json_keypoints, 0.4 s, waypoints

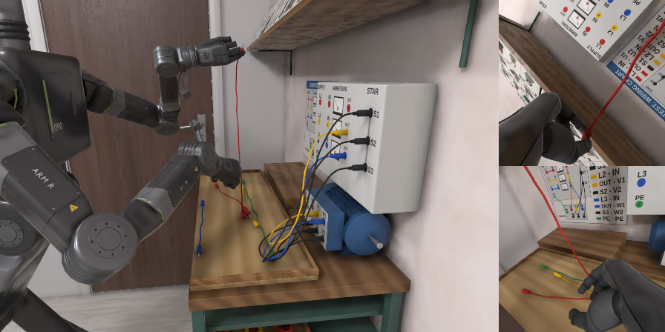R 429 138 124, -19 72 -67, 97 26 0, 14, tips 15 27 124, 15 68 126, 6 43 74, -10 40 66, -21 39 59. L 498 252 492, 75 63 21, -65 76 0, 2, tips 13 -34 125, 16 -57 126, 7 -45 64, -10 -42 57, -22 -41 52. Base. Camera 415 -754 418, 11 96 -28, 99 -11 -1
{"right": {"points": [452.0, 51.8, 204.0, 412.3, 133.8, 124.1, 445.0, 142.5, 124.0], "thumb": [15.2, 26.5, 124.4], "index": [15.2, 67.5, 125.6], "middle": [6.4, 43.1, 73.8], "ring": [-9.6, 40.1, 66.0], "little": [-21.0, 39.4, 59.4]}, "left": {"points": [408.5, 175.7, 467.5, 490.9, 260.0, 492.4, 505.0, 243.5, 492.3], "thumb": [12.8, -34.2, 124.6], "index": [15.8, -57.1, 126.2], "middle": [6.7, -44.6, 64.0], "ring": [-10.1, -42.5, 57.1], "little": [-21.7, -41.4, 51.8]}, "base": [0.0, 0.0, 0.000]}

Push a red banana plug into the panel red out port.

{"right": {"points": [509.6, 76.4, 172.8, 470.5, 158.5, 92.6, 503.1, 167.1, 92.7], "thumb": [15.1, 26.7, 124.4], "index": [14.8, 66.7, 125.5], "middle": [6.1, 43.3, 73.4], "ring": [-9.6, 40.1, 66.1], "little": [-20.8, 39.4, 59.5]}, "left": {"points": [407.9, 175.6, 532.6, 491.0, 259.2, 557.4, 504.0, 243.9, 557.3], "thumb": [13.8, -41.6, 122.6], "index": [16.9, -49.6, 124.0], "middle": [6.7, -43.9, 65.0], "ring": [-10.1, -42.0, 58.5], "little": [-20.8, -40.4, 53.3]}}
